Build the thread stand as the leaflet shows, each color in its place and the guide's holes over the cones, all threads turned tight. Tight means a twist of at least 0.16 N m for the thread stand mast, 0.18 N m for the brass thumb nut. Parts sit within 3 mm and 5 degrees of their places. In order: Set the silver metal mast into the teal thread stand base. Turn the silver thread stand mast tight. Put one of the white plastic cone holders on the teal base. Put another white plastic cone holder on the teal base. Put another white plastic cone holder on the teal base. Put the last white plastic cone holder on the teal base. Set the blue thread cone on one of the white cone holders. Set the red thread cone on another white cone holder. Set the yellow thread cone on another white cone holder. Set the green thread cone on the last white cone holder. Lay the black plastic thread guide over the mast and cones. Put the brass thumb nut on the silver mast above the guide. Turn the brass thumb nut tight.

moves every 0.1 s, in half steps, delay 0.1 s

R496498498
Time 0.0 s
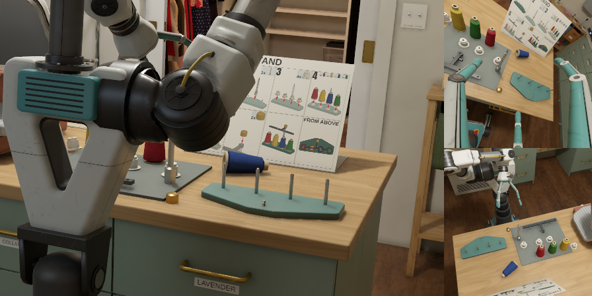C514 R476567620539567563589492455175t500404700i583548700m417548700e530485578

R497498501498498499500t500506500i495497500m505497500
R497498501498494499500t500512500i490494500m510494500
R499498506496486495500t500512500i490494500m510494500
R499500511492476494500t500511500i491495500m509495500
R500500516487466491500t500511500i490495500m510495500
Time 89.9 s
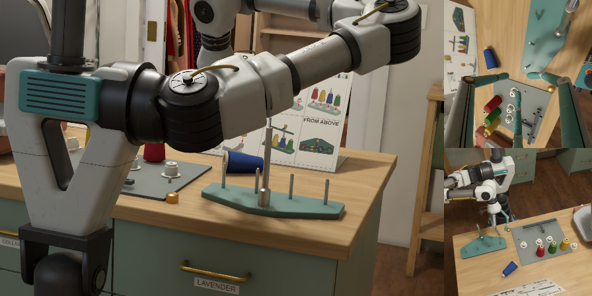C514 R501591643508592539439535429048t500470699i526515699m473516699e571526570

R406568590499420481500e450528593
R407566589499422481500
R413564583499426481500
R423562572500436484500
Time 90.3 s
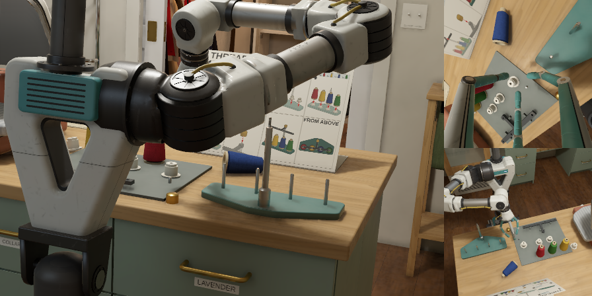C514 R486602658501592539478538410048t500470699i526515699m473516699e562530587

R446556550499454488500
R466546529501472494500
R484528512
hold
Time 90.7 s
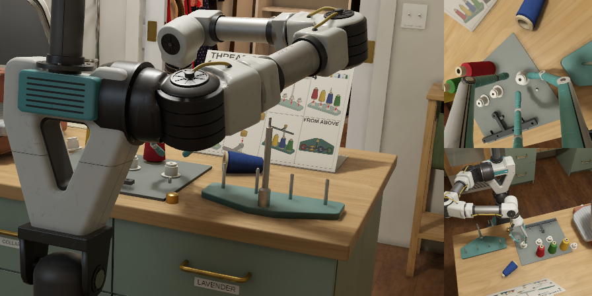C514 R476611667497593537507537407048t500470699i526515699m473516699e555535597

hold
hold
hold
R498508499
R498518499
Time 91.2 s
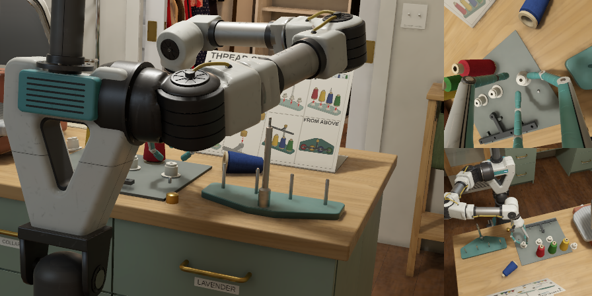C514 R476613668496593538509538408048t500470699i526515699m473516699e555536598

R496538498
R496550498t500501500i498499500m502499500
R496552498t500502500i496498499m503498499
R498542499t500510498i487492497m513492497
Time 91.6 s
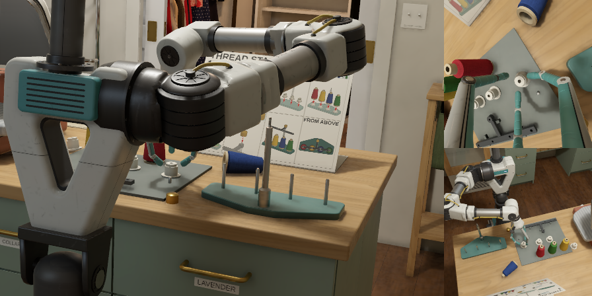C514 R476618668496593538509538408047t500470699i526515699m474515699e555538598

R498526499t500502501i499499501m502499501
Rt500507499i492495498m509495498e500504500
Rt500497502i506504502m495503502
Rt500497501
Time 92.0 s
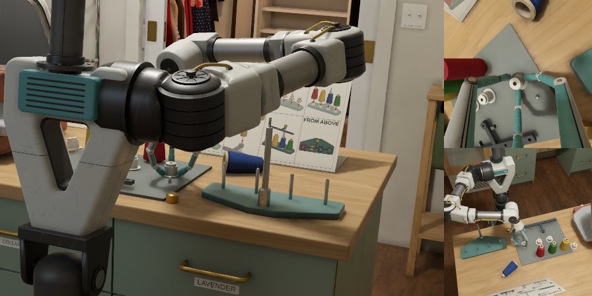C514 R476623668496593538509538408032t500476699i519510698m481511698e555541599

Rt500496501m493504502
Ri505503501m494503501
Ri501501500m498501500
Rm501500500
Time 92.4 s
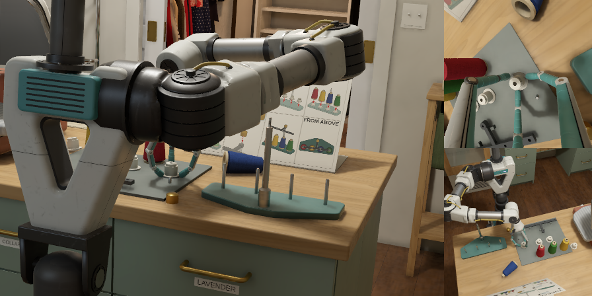C514 R476624668496593538509538408043t500473700i524514700m476514700e555540599

Rt500506500i495497500m505497500
hold
Rt500506500i495497500m505497500
Rt500501500i495497500m505497500
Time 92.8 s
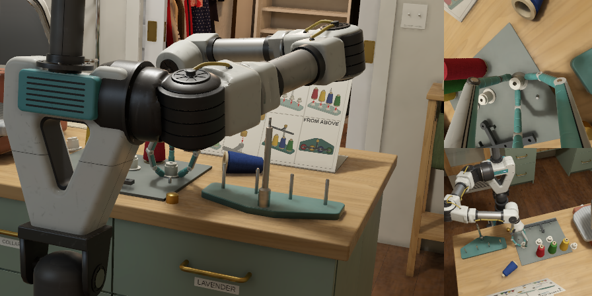C514 R476623668496593538509538408034t500477700i521512700m479512700e555540599

Ri499500500m501500500
Rt500506498i493497498m507497498
Rt500511497i488494496m512494496
hold
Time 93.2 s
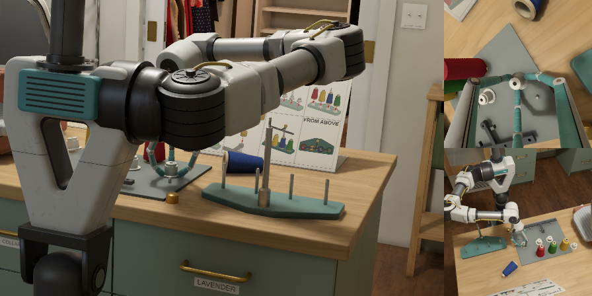C514 R476623668496593538509538408033t500478700i520511700m479511700e555540599

hold
R496500498
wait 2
R496486498
R501470498
R514442496500504500500
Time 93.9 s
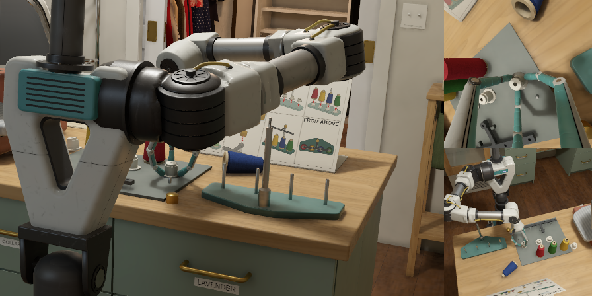C514 R476623668496593537509538408032t500480699i520511700m479511700e555540599

R534420491500510500500t500507498i489495496m512494496
R571422481498518499500i492496497m511493496
R604438474497526501500e560476421
R630458470495532502500
